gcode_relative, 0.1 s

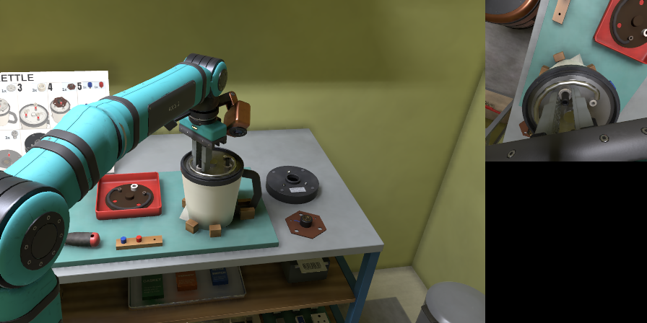R 380 -478 198, 0 0 -100, 98 21 0, 18. Base. Camera -412 10 811, 67 -51 -54, -57 -82 7

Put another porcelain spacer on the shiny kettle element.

G91 G1 X0.3 Y0.2 Z0.0 A0.0 B0.0 C0.0 S32.8
